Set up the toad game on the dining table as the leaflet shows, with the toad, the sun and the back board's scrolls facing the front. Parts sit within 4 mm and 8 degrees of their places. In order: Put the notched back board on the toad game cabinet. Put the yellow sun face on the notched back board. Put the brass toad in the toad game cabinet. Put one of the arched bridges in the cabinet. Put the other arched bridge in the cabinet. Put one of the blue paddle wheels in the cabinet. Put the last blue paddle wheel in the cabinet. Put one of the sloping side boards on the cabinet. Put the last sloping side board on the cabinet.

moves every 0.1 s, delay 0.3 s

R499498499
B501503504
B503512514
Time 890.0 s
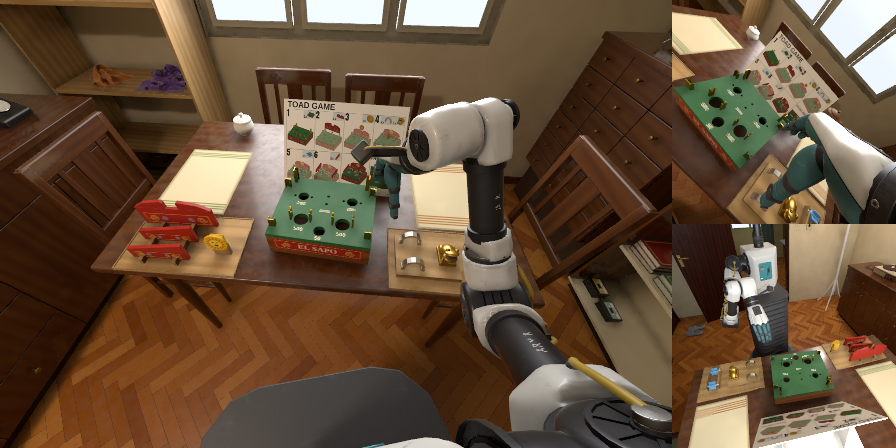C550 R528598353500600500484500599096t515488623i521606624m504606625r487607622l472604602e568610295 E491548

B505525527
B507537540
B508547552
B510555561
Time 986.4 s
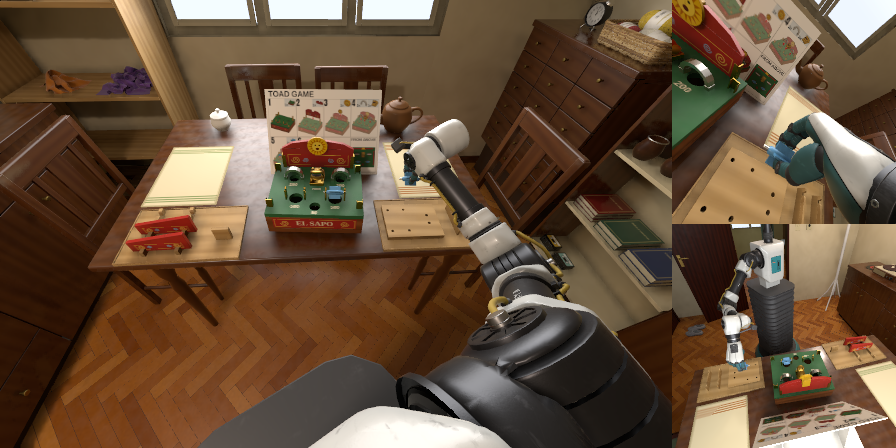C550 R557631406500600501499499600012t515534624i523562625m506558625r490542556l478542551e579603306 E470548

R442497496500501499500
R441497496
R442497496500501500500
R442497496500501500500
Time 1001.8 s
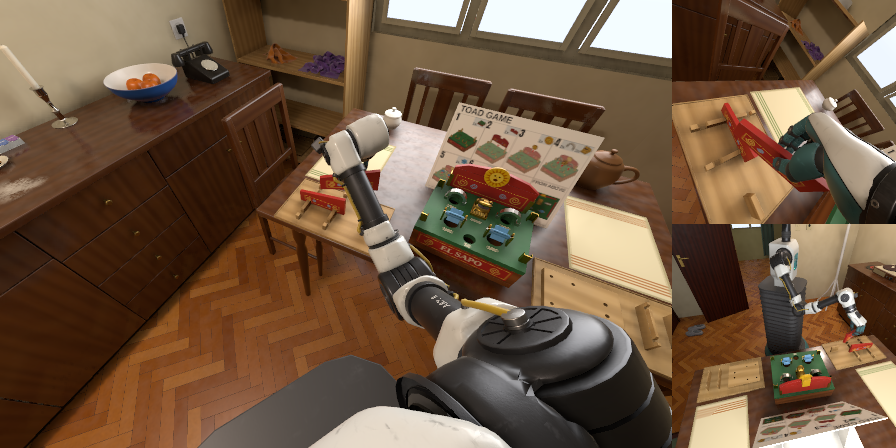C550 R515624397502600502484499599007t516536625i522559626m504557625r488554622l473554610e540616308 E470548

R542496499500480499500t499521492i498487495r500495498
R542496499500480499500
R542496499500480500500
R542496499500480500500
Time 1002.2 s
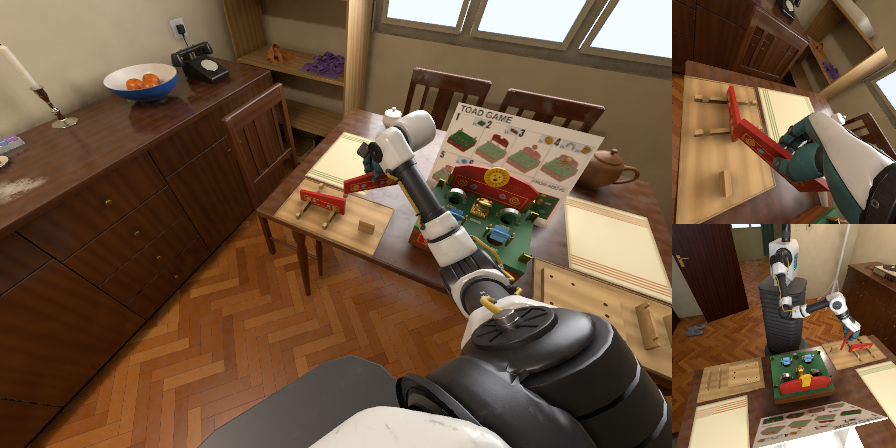C550 R531623397503600502457499590007t516536625i522559626m504557625r488554622l473554610e569608308 E470548

R542496499500481500500
R543496500500480500500
R542495500500480500500
R542495500501480499500
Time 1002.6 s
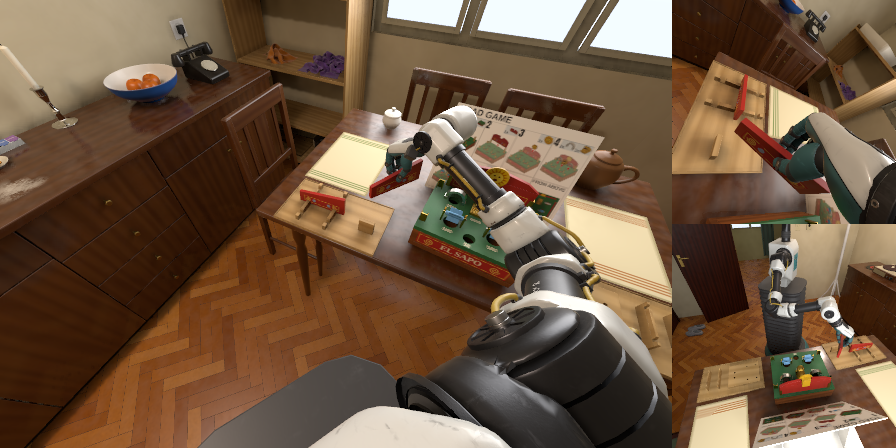C550 R548622397504600503434500575007t516536625i520559626m504557625r487553622l473554610e590591306 E470548

R540496499501481499500
R533498498500482499500
R524501498500484500500t498521492
R516508498500490500500
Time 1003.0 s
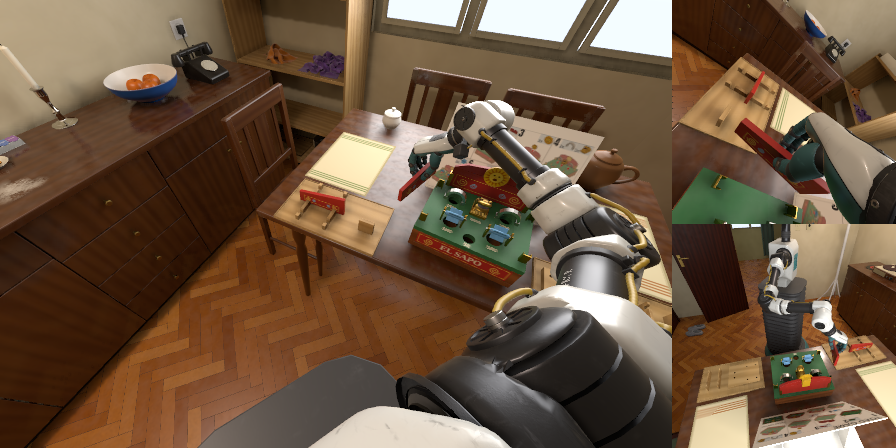C550 R565621398503600504416501555007t516536625i520559626m504557625r487553622l473554610e597579306 E470548

R512514498
R507513498500499499500
R502509498
hold
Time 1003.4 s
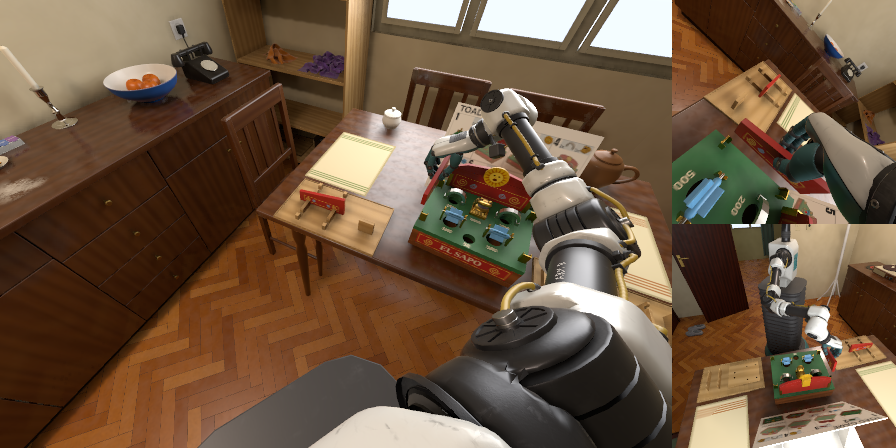C550 R576623398502600505407500536007t515536625i520559626m504557625r487553622l473554610e593579310 E470548

hold
hold
Rt498521492l500503500
Ri500492497
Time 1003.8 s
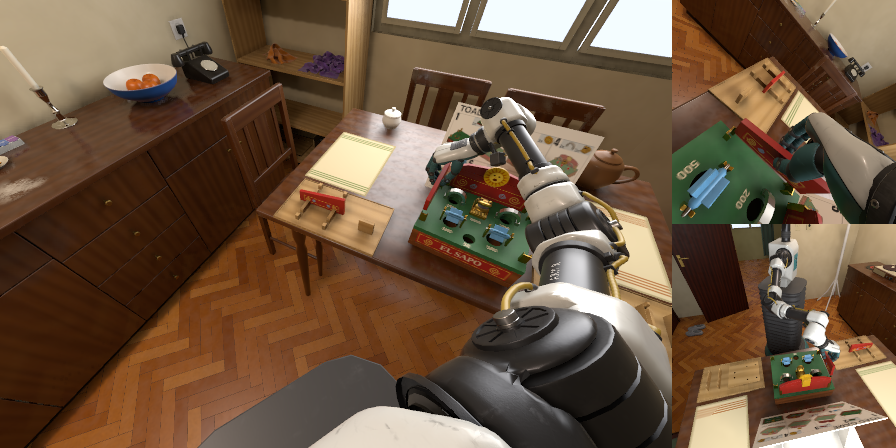C550 R578627398503600505406501535007t515536625i520559626m504557625r487553622l473554610e592581310 E470548

Rl500502500
Rl501499499
Rt498520492i500490497
hold
hold
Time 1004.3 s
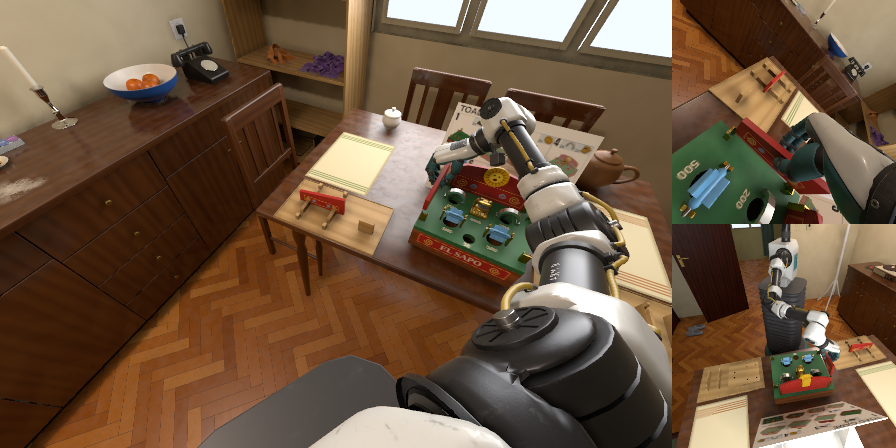C550 R578627398503600505406501535007t515537625i520560626m504557625r487553622l472557610e592581310 E470548

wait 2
R500498497500499500500
R501499496501496502500
R501500495501495502500
R501501496
R500502497
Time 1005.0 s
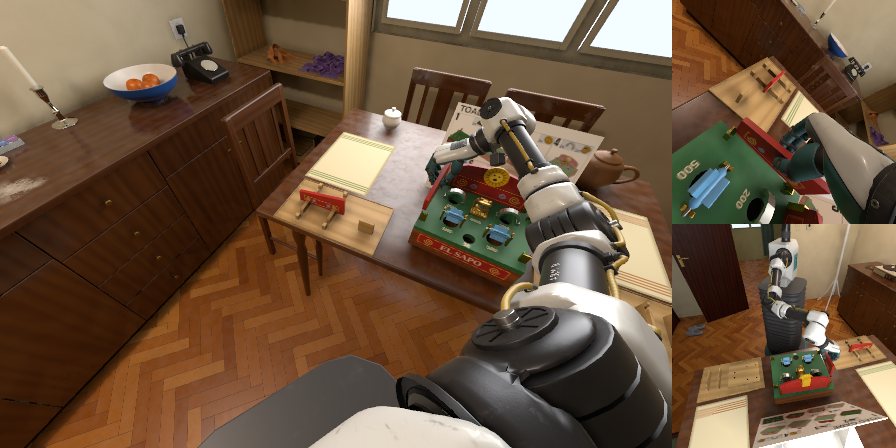C550 R578627398503600505406501535007t515537625i520560626m504557625r487553622l473555609e592581310 E470548

R500503498
R499503498
R498503497
R498503496
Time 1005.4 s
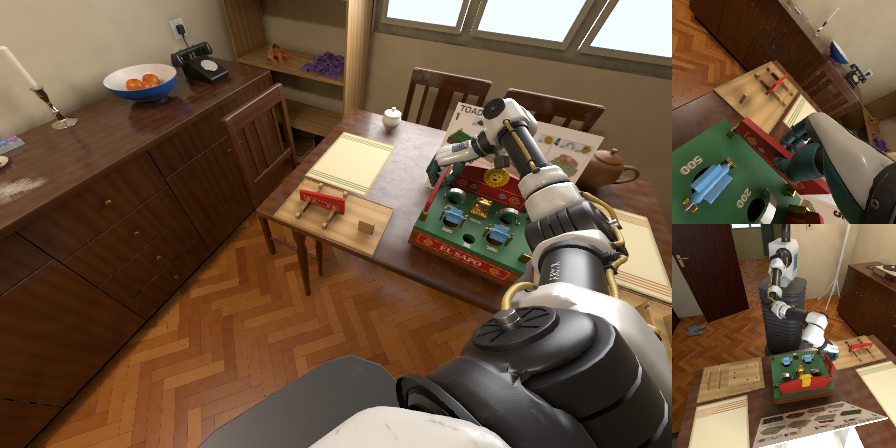C550 R578628397501600506405499531007t515537625i520560626m504557625r487553622l473555609e592581310 E470548

R498502496
R499502497
R499503497
R500504498499500501500
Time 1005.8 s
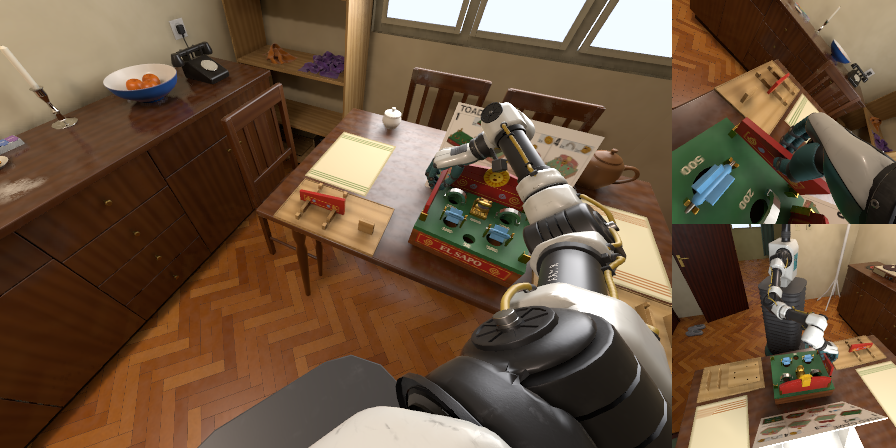C550 R578631397501600506405499531007t515537625i520560626m504557625r487553622l473555609e592582310 E470548

R500504499498500502500
R501504501497500502500
R501504501496500502500
R500503500496500502500
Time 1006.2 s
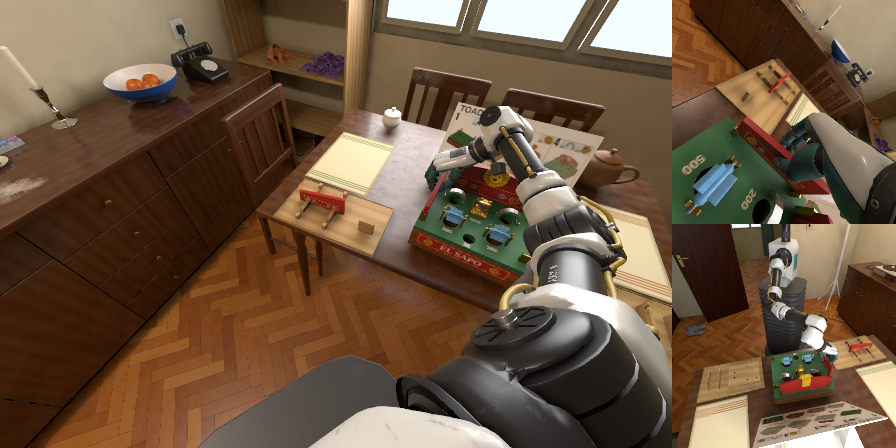C550 R578632396501600506405499531007t515537625i520560626m504557625r487553622l473555609e592583310 E470548

R499504499
R499504498
R499504498
R500503497
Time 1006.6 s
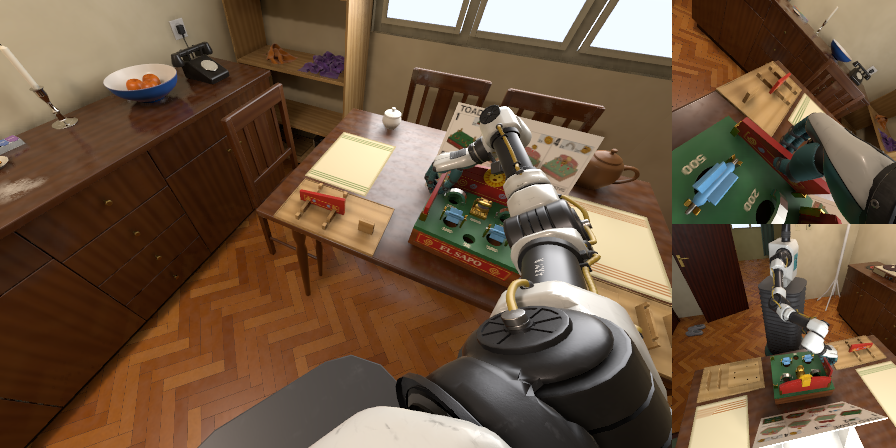C550 R579635397497600501405497531007t515537625i520560626m504557625r487553622l473555609e585584315 E470548

R499503497
R499502498
R499500498
hold
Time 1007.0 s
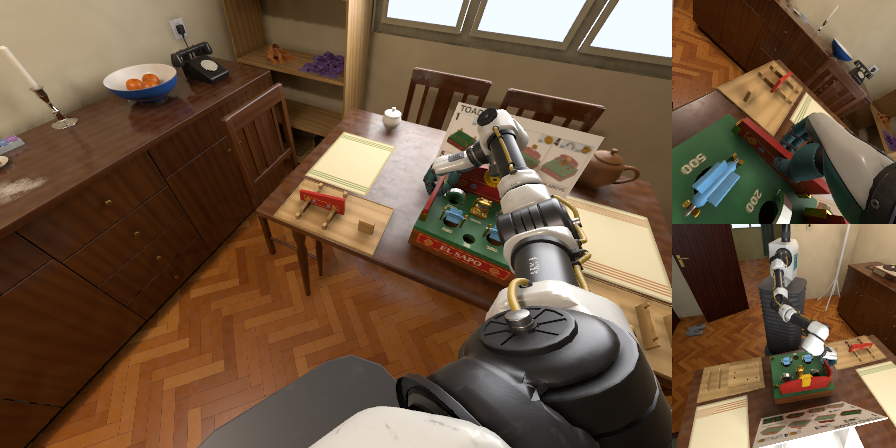C550 R578637397497600500405497531007t515537625i520560626m504557625r487553622l473555609e583585316 E470548

hold
hold
R499499498t499510497i500495499m500498499r500498499
Rt499500500i500499500m500499500r500499500
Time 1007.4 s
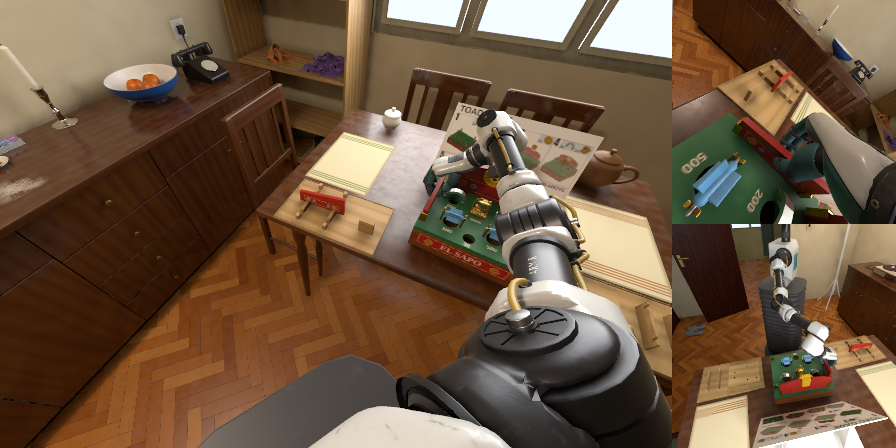C550 R579638398497600500405497531007t515537625i520560626m504557625r487553622l473555609e583585317 E470548

R499498498t500498500i500502500m500502500r500502500l500502500
Rt500496500i500504500m500504500r500504500l500505500
Rt500491499i500509499m500509499r500511500l501508500
Ri500506499m500508500r501508499l500508501
Rt500495499i501502499m500505500r501509499l499509501
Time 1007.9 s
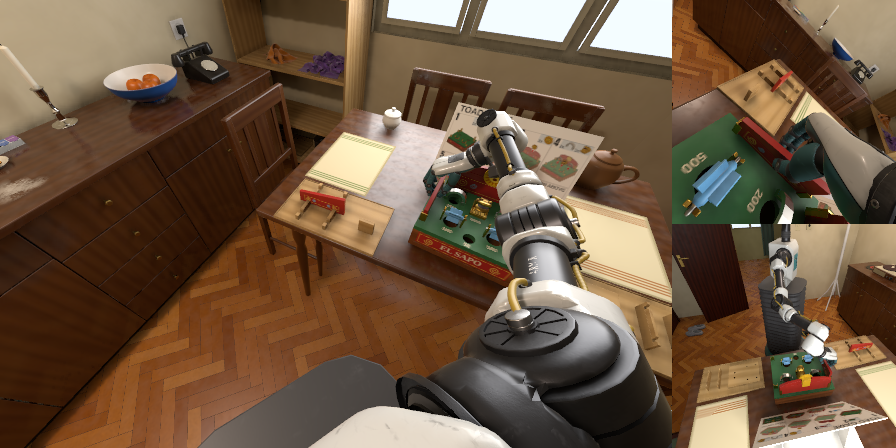C550 R579638397497600500405497531011t516535625i520562626m504558625r487554622l473556609e583585316 E470548

Rt500499500i501498500
hold
hold
hold
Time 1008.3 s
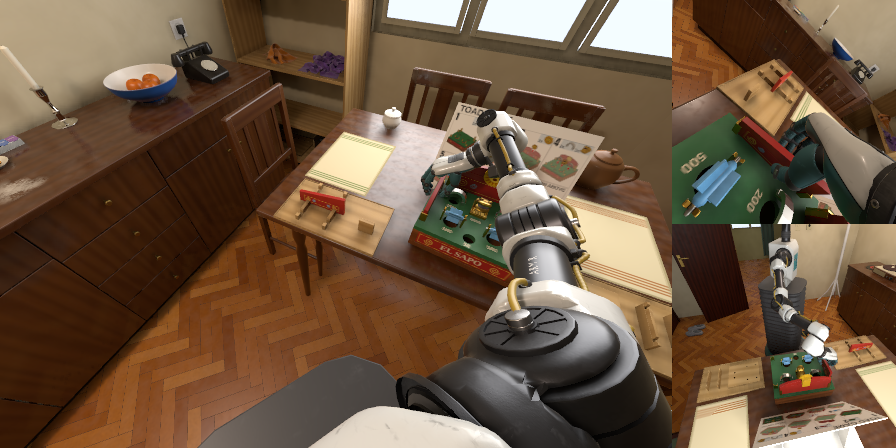C550 R579638397497600500405497531026t515527624i521568625m504567625r488565621l473567609e583585316 E470548

R498497497
R498497496
hold
hold
hold
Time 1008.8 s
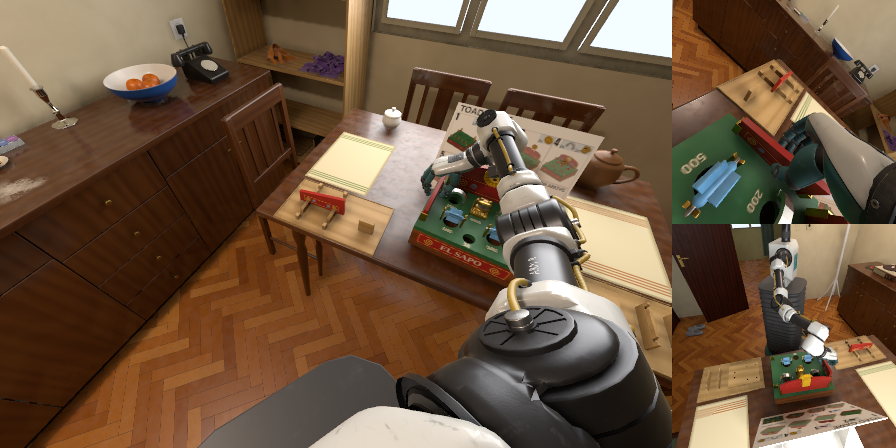C550 R578638397497600500405497531025t516527624i521566625m504567625r488567621l473569610e583585316 E470548

R499486498t499494500i500506500m500506500r500506500l500506500
R498475498
R493465499500502500500
R486467499500504500500t500498500
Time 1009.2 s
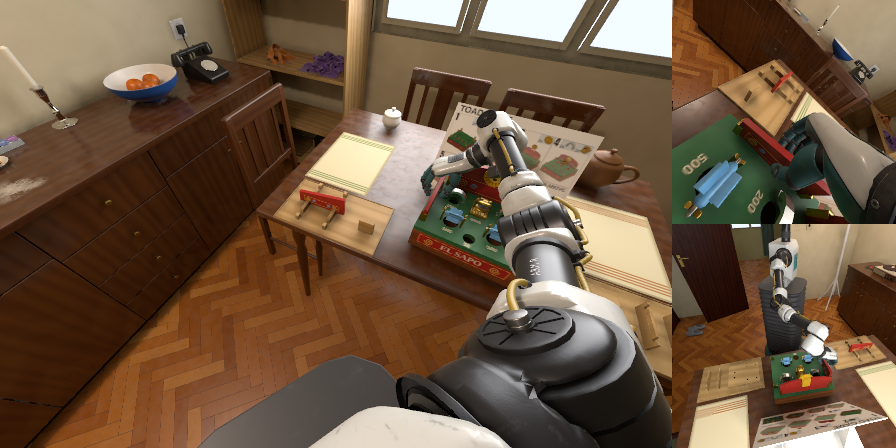C550 R578638397497600500405497531025t515527624i521566625m504567625r488567621l473569610e584585315 E470548

R479477501500510500500
R473490502500516500500
R466499503500520500500
R462501504500520500500
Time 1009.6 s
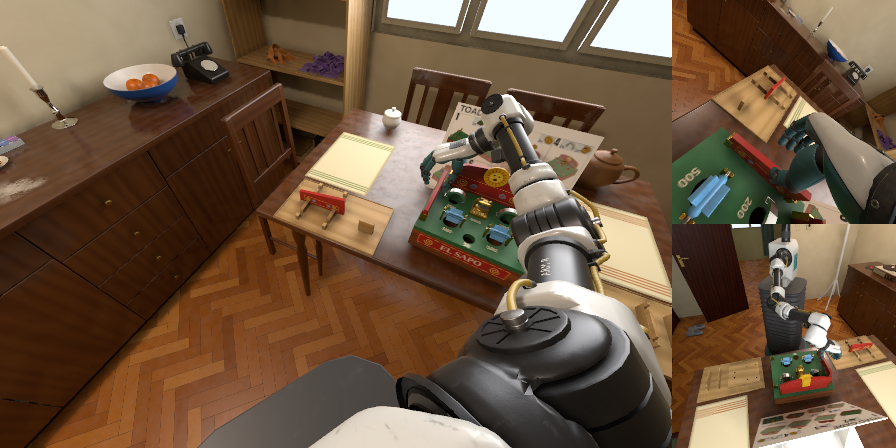C550 R575626398497600500406497534036t515521624i521572625m504573625r488573621l473575610e588582314 E470548

R460502505500520500500
R460503505500520500500
R460503505500521500500
R460503505500521500500
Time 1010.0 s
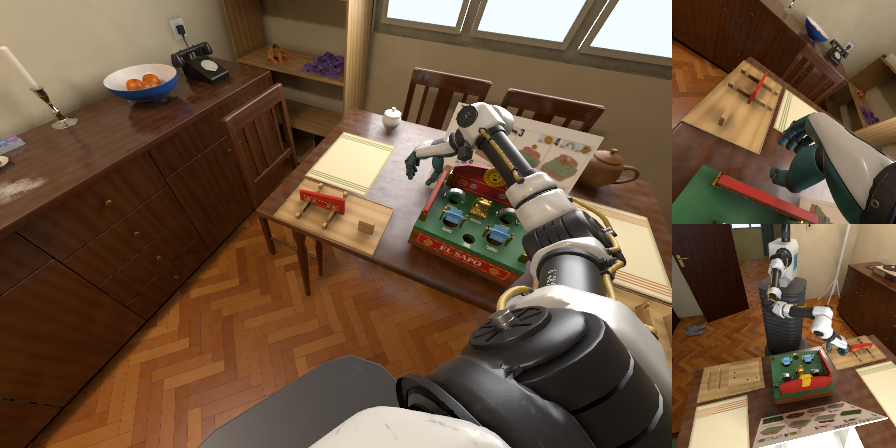C550 R562626400498600500418498557036t515521624i521572625m504573625r488573621l473575610e592584309 E470548

R460502505500520500500
R460502505500520500500
R460502505500521500500
R461502505500521499500
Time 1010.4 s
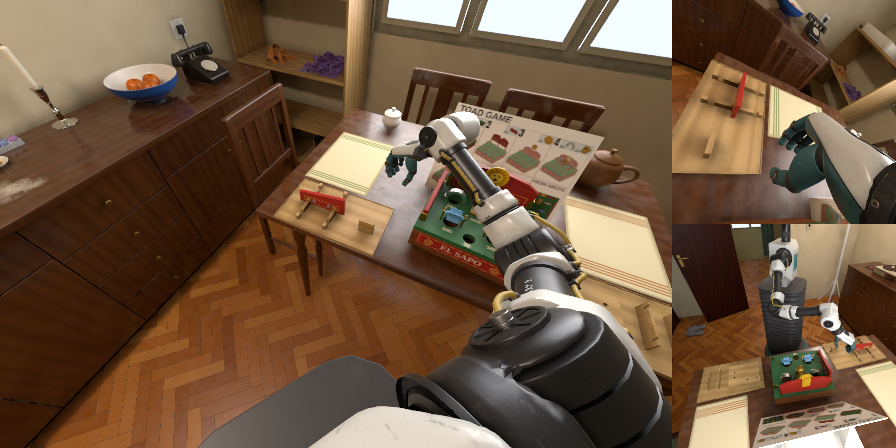C550 R547628402498600500437499578036t515521624i521572625m504573625r488573621l473575610e585595308 E470548

R461502505500520499500
R461502505500520499500
R461502505500520499500
R461503505500520499500
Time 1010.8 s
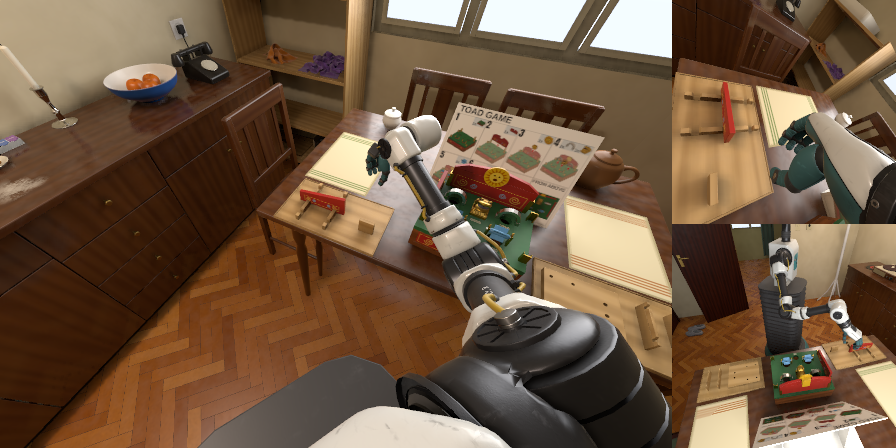C550 R531629405498600500462499592036t515521624i521572625m504573625r488573621l473575610e566608310 E470548

R461503505500520499500
R461503505500520499500
R462502505500520499500
R462502505500520499500
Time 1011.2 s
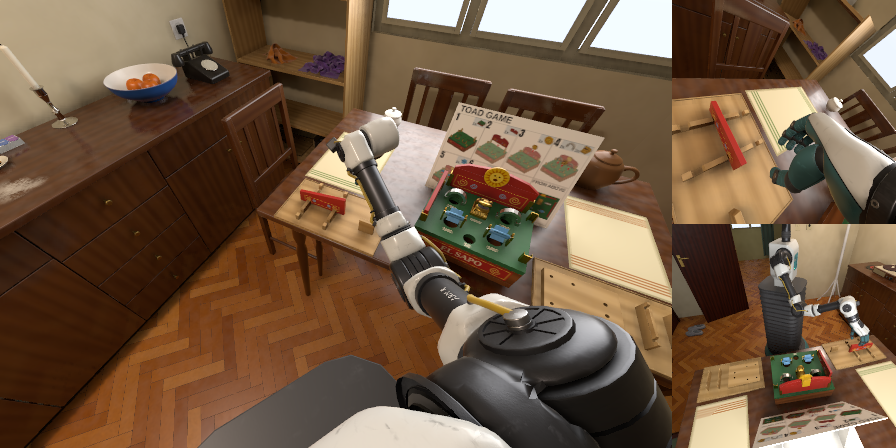C550 R516631407499600501488499599036t515521624i521572625m504573625r488573621l473575610e542613311 E470548

R466502504500521499500
R471504503500519499500
R478515502500514499500
R482527501500507500500
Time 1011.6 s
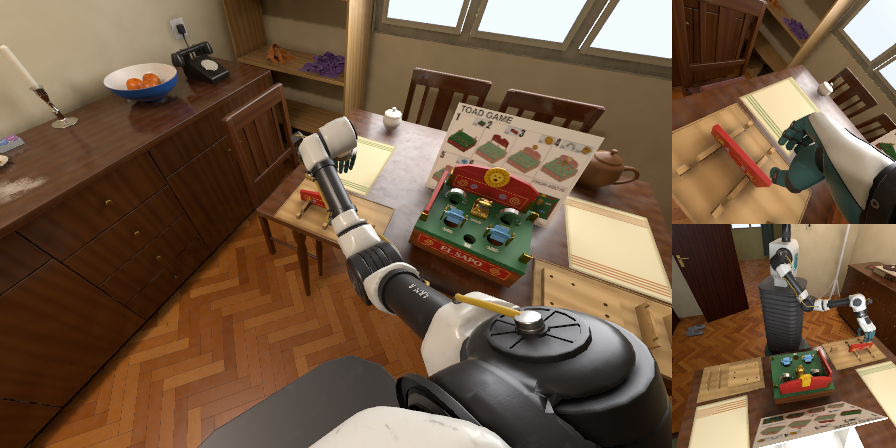C550 R501632410499600500516500599036t515521624i521572625m504573625r488573621l473575610e522610312 E470548

R489532500
R494527500
R498518499
R499510498
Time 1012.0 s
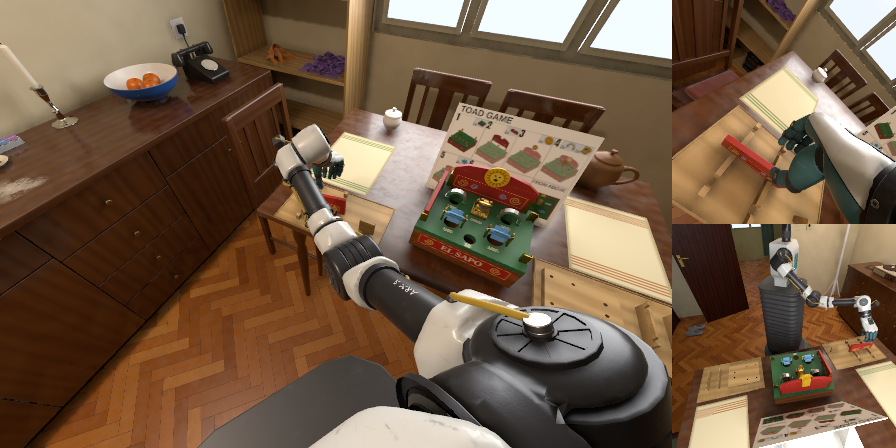C550 R493640411500600500532500595036t515521624i521572625m504573625r488573621l473575610e511606313 E470548

R500504498
hold
hold
hold
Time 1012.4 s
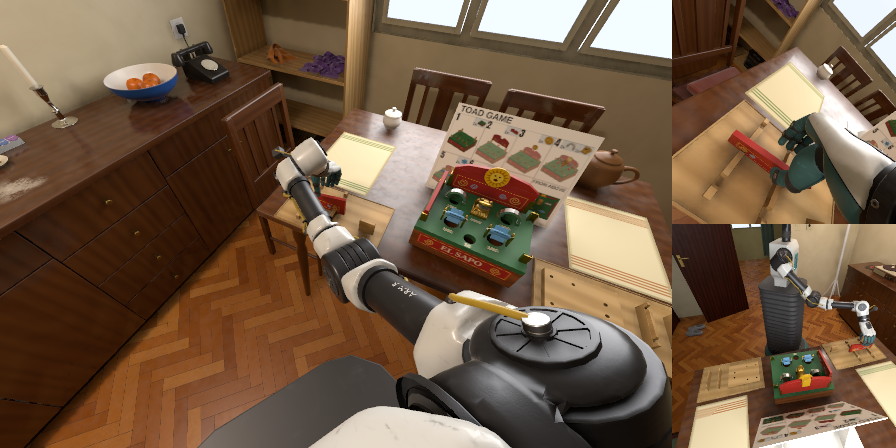C550 R492647411500600500532500595036t515521624i521572625m504573625r488573621l473575610e510606312 E470548

hold
hold
R500498500
R501498500
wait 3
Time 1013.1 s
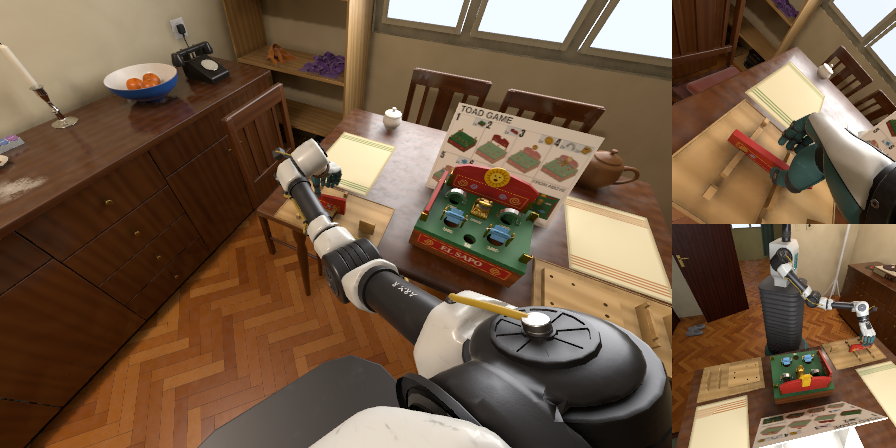C550 R492648411500600500532500595036t515521624i521572625m504573625r488573621l473575610e510606312 E470548

R500505500500501499500t500505500i500495500m500495500r500496500l500496500
R500513501
R500519501t500505500i500495500m500495500r500496500l500496500
R500519499t500504500i500495500m500495500r500496500l500495500
R501515498t500504500i500495500m500495500r500496500l500495500
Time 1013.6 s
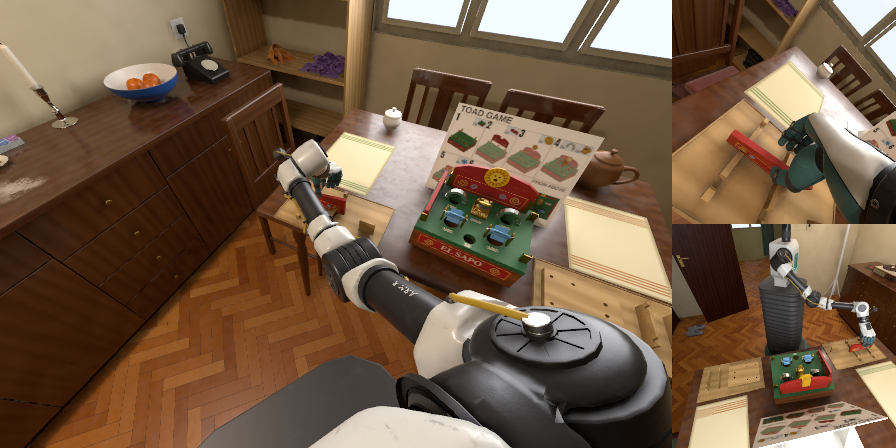C550 R493649412500600500533500594032t515524624i521570626m504570625r488571621l473572610e510606312 E470548

R500510498t500504500i500494500m500495500r500496500l500495500
Rt500504500i500494500m500495500r500496500l500494500
R500500499t500504500i500494500m500495500r500496500l500494500
Rt500504500i500494500m500495500r500496500l500494500
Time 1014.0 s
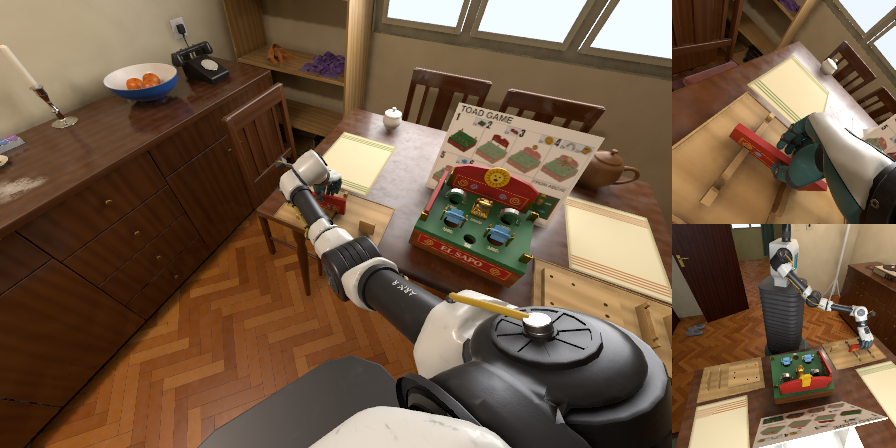C550 R493657412501600500533500594020t515529624i521563626m504564625r488566621l472567610e510606312 E470548

Rt500504500i500494500m500495500r500496500l500494500
Rt500499500i500499499m500495500r500496500l500494500
Rm500495500r500496500l500495500
Rt500504499i499496499m501500500r500493500l500495499
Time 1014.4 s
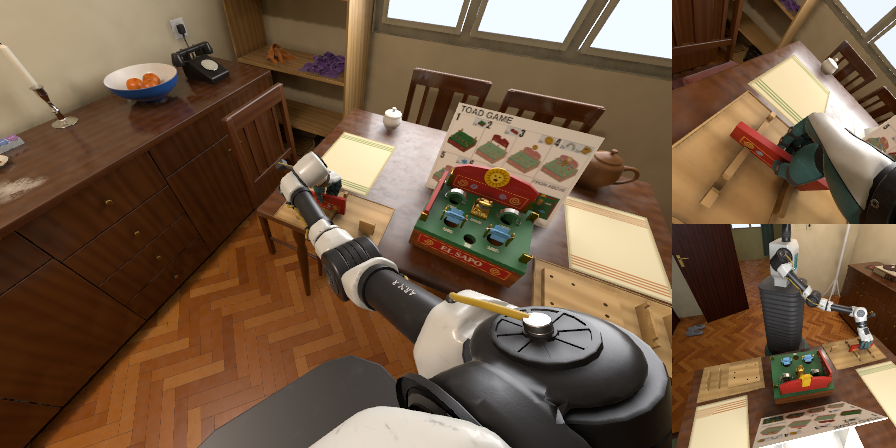C550 R493658412501600500533500594011t515532625i521557626m504557625r488561621l472559610e510606312 E470548

Rt501513497i499492499m500500499r500491500
Rt501520494i499489497m500498498
Rt502523492i499486495m500495497r500498499
Rr501496498
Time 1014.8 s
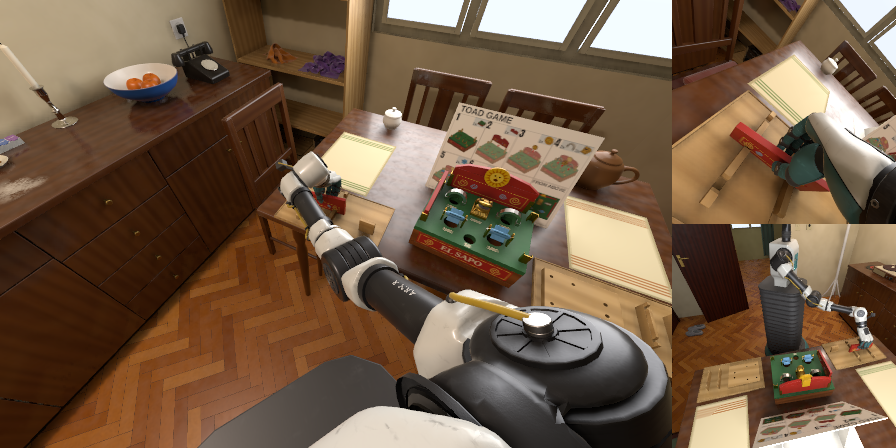C550 R493658412501600500533500594009t515531625i521556626m504555626r488554621l472552609e510606312 E470548

R499493498i499486494m501495498l501499500
R499483498t501522492r501497499
R499470499
R499460499
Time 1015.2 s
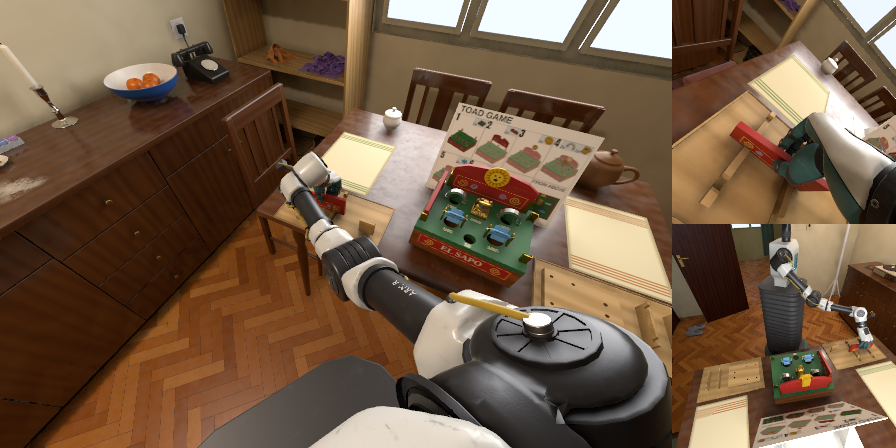C550 R493658412501600500533500594007t516533625i521555626m504554625r487552622l472551609e510606312 E470548

R500451499
R500445499
R500441499
R499442499
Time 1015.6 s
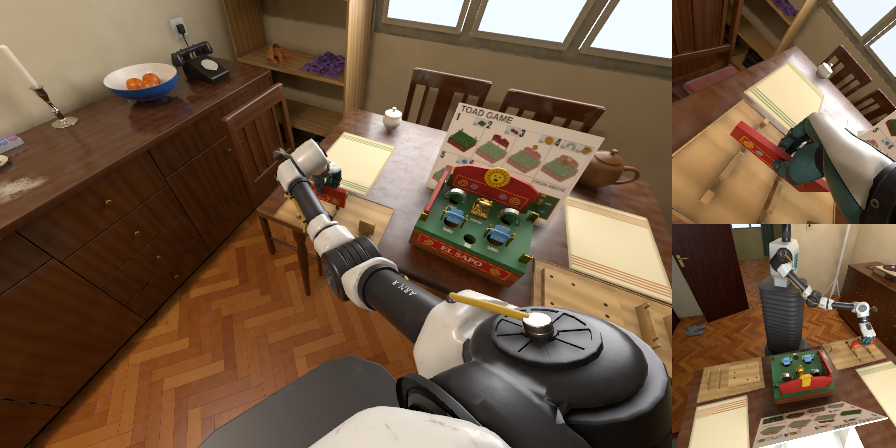C550 R493646412500600500533500594007t516533625i521555626m504554625r488552622l473550609e510606312 E470548

R499450499
R499460499
R500475498
R500487498
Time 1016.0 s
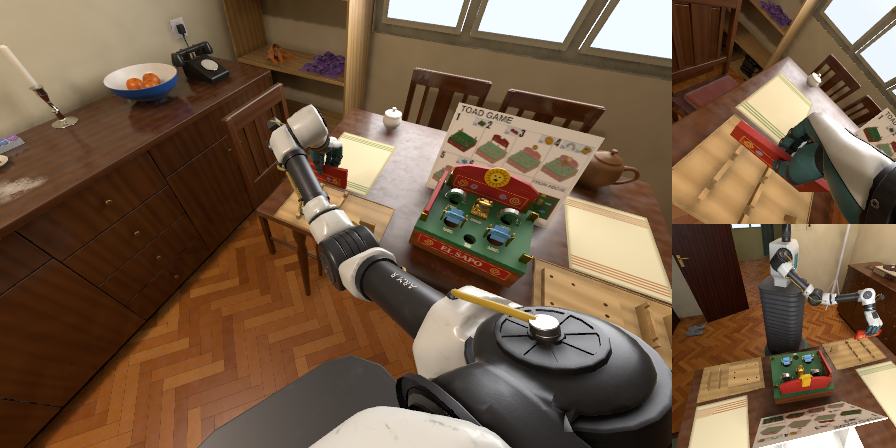C550 R493625412500600500533500594007t516533625i521555626m504554625r488552622l473550609e509602315 E470548

hold
Ri499485494m500496498
hold
hold
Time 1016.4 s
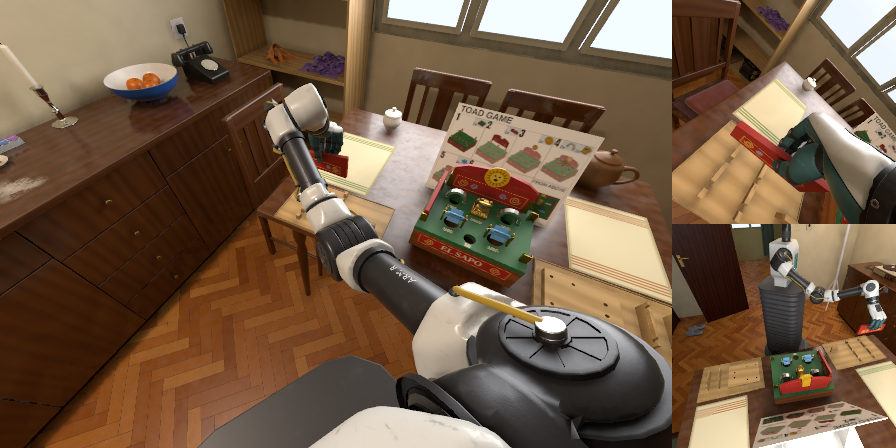C550 R493616412501600500533500594007t516533625i521555626m504554625r488552622l473550609e507598318 E470548

hold
hold
R499498498
hold
Rm500497499
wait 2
B500498496
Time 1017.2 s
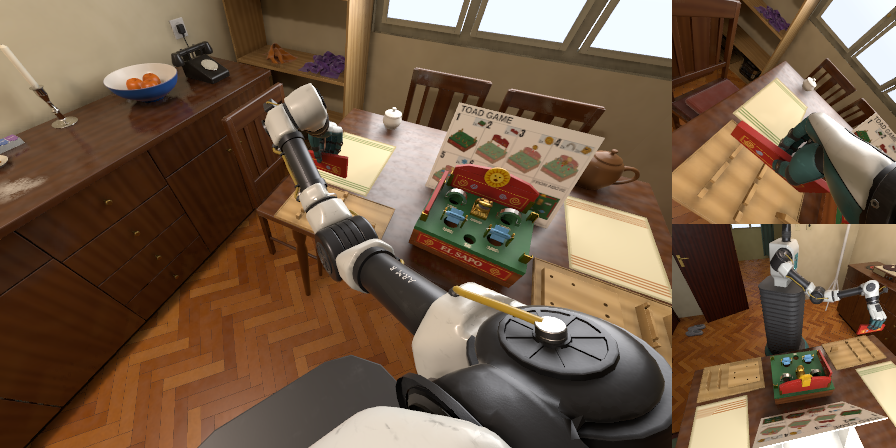C550 R492617412501600500533500594007t516533625i520555626m504554625r488552622l473550609e507598317 E470548

B499493483
B498486465
B497479449
Rt500521493r500497498 B496475439
B495473433
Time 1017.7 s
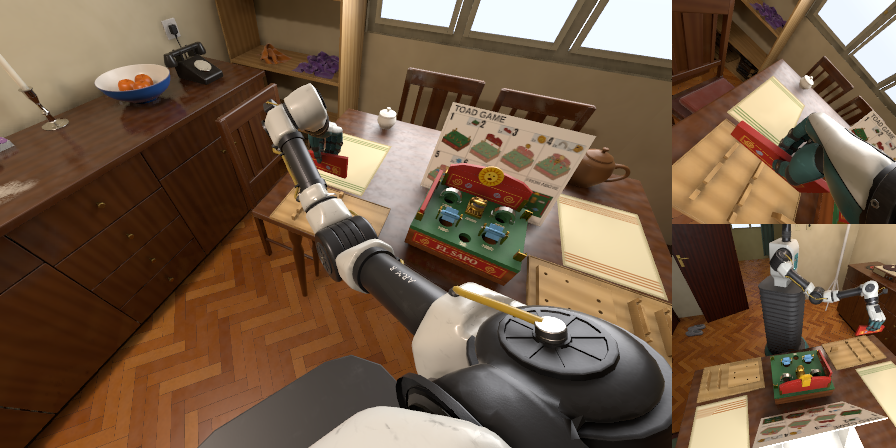C550 R493617412501600500533500594007t515533625i520555626m504554625r488552622l473550609e507598318 E470548

B495474436
B496477443
R496497497 B497482456
B498490474
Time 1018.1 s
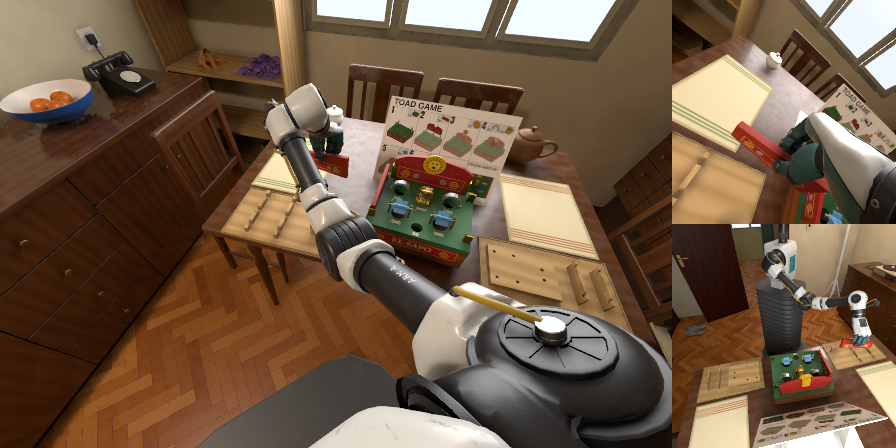C550 R493617412500600500533500594007t515533625i520555626m504554625r487552621l473550609e504598316 E470548

hold
hold
hold
hold
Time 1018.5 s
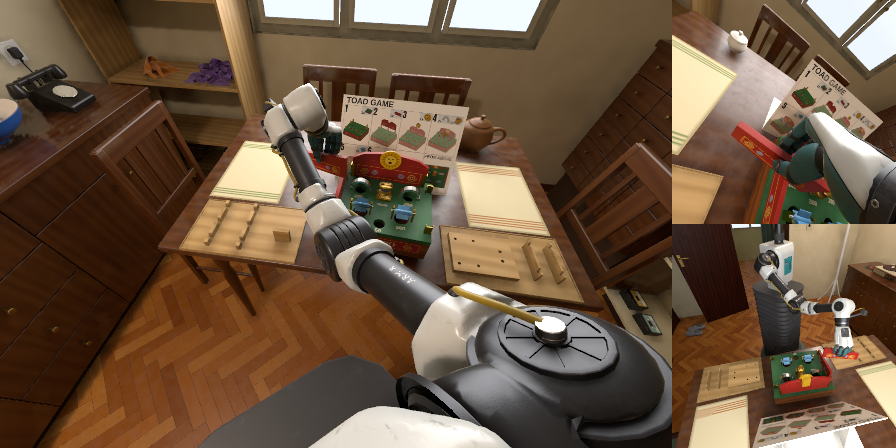C550 R491617411500600500533500594007t515533625i520555626m504554625r487552621l473550609e505598317 E470548

hold
hold
hold
hold
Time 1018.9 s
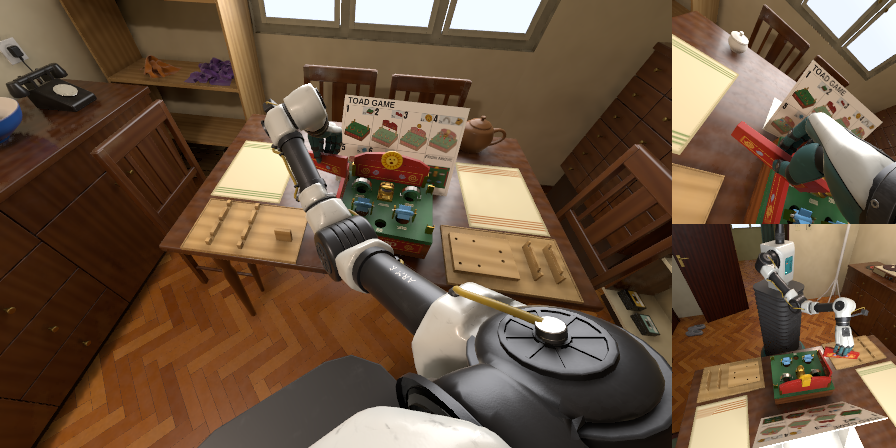C550 R492617412501600500533500594007t515533625i520555626m504554625r487552621l473550609e508597318 E470548

hold
hold
hold
R506498497500496500500t500521492i500484493m500498499r500498499
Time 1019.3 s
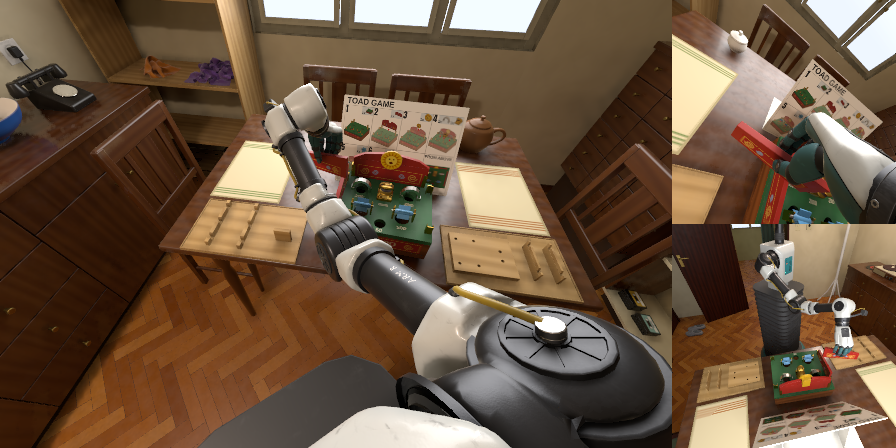C550 R492617412501600500533500594007t515533625i520555626m504554625r487552621l473550609e507598317 E470548

R513498495500492500500
R521499492500487499500
R526499490501483499500
R529499490501480499500i499485494
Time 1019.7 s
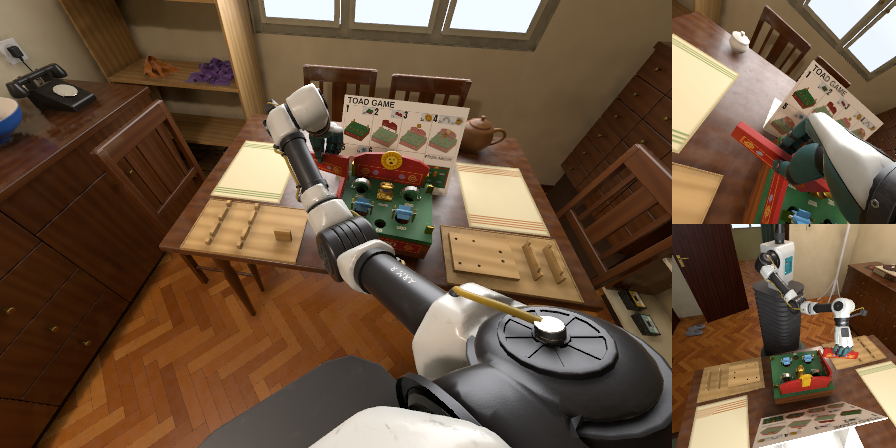C550 R494617411501600500530500595007t515533625i521555626m504554625r487552621l473550609e508598317 E470548

R530499490500480500500
R531499489500480500500
R531500489500480499500
R531500489500479499500
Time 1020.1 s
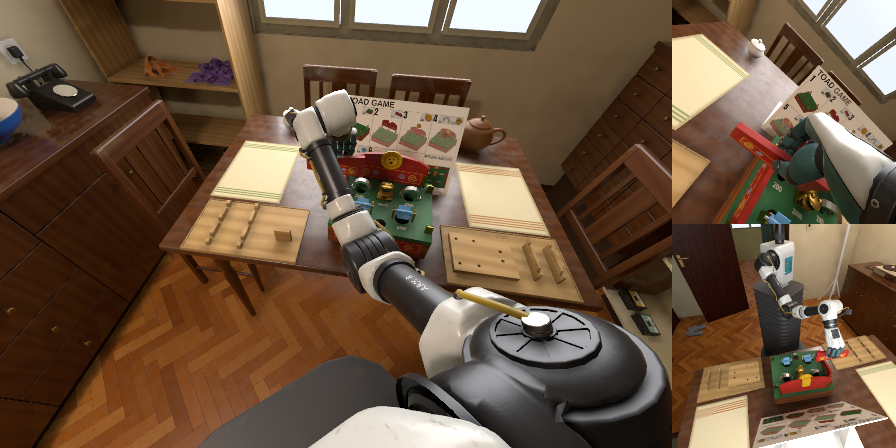C550 R504617408502600501507499600007t515533625i521555626m504554625r487552621l473551609e519606316 E470548

R531499489500479499500
R531499489500479500500
R531499489500479500500
R531499490500480500500
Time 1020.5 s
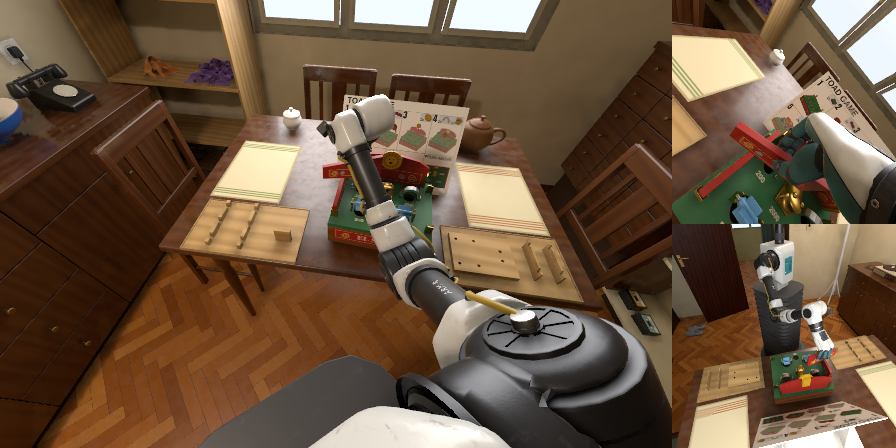C550 R516618405503600501479499598007t515533625i521555626m504554625r487552621l473551609e537610315 E470548

R531499490500480500500
R531499489500480500500
R531499489500480500500
R531499490501479500500
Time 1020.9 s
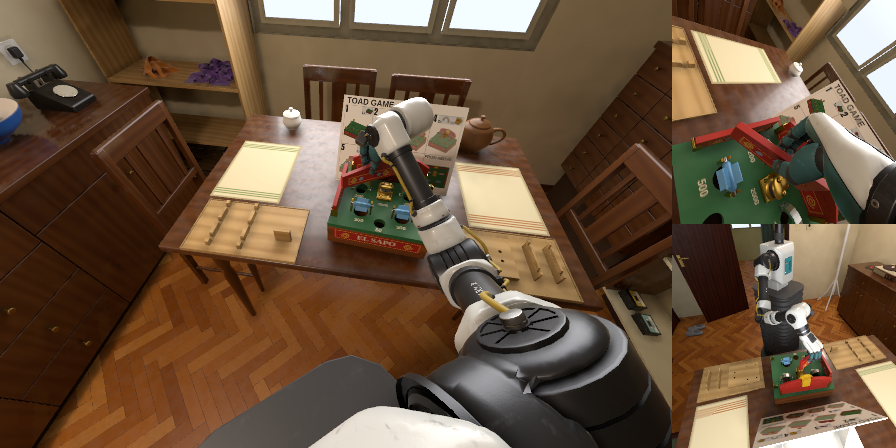C550 R528619401503600502452499588007t515533625i521555626m504554625r487552621l473551609e560608313 E470548

R532499490500479499500
R532499490500480499500
R531499490500480500500
R531500490500480500500
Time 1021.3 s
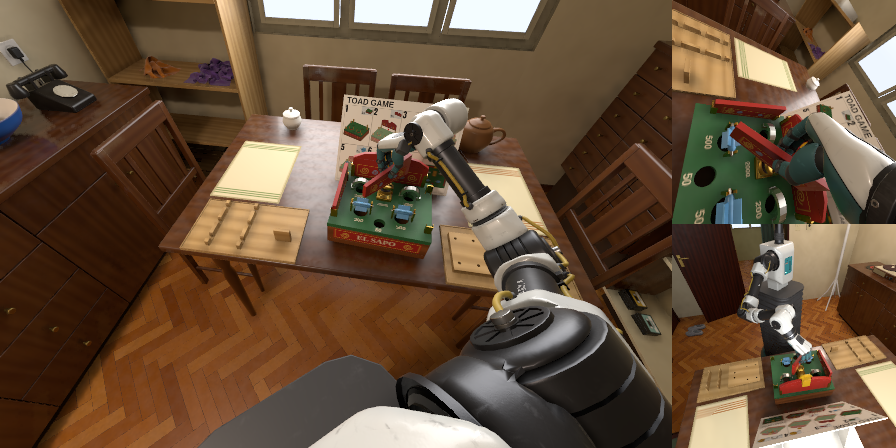C550 R540619397503600504429499571007t515533625i521555626m504554625r487552621l473551609e582597309 E470548

R531499490500480500500
R530499489500480500500
R529499490501479500500
R525500491500479499500
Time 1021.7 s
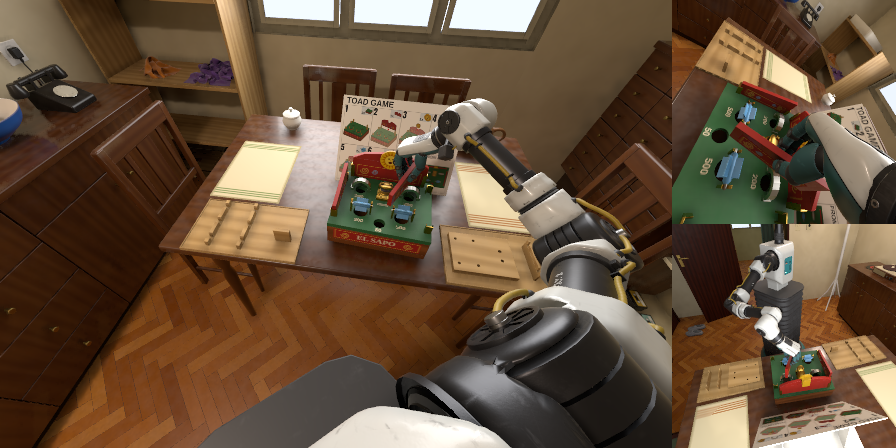C550 R553620394503600505413500548007t515533625i521555626m504554625r487552621l473551609e595583306 E470548

R519500493500480499500
R517501492500482499500
R518504492500486499500
R518509493500492499500
